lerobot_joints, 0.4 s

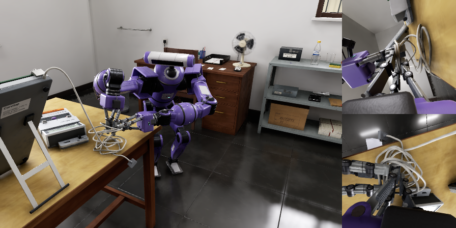R joints 122 83 -44 71 71 -110 -6, 753 -457 847, 18 -18 -97, 27 -94 23, 6. L joints 125 24 -69 70 -7 1 -12, 740 -410 851, 29 -96 6, 14 -2 -99, 9. Torso joints 103. Camera 1815 -473 1376, -88 26 -40, 28 96 1
{"right_j1.pos": 122.2, "right_j2.pos": 83.2, "right_j3.pos": -44.2, "right_j4.pos": 70.6, "right_j5.pos": 71.4, "right_j6.pos": -110.1, "right_j7.pos": -6.2, "right_grip.pos": 4, "left_j1.pos": 125.0, "left_j2.pos": 23.9, "left_j3.pos": -69.4, "left_j4.pos": 69.9, "left_j5.pos": -7.3, "left_j6.pos": 0.9, "left_j7.pos": -11.8, "left_grip.pos": 7, "t1.pos": 102.8}

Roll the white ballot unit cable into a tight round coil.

{"right_j1.pos": 122.9, "right_j2.pos": 83.0, "right_j3.pos": -44.1, "right_j4.pos": 70.3, "right_j5.pos": 71.2, "right_j6.pos": -110.8, "right_j7.pos": -6.4, "right_grip.pos": 6, "left_j1.pos": 124.6, "left_j2.pos": 23.3, "left_j3.pos": -69.4, "left_j4.pos": 68.5, "left_j5.pos": -7.5, "left_j6.pos": 1.7, "left_j7.pos": -12.0, "left_grip.pos": 3, "t1.pos": 102.8}
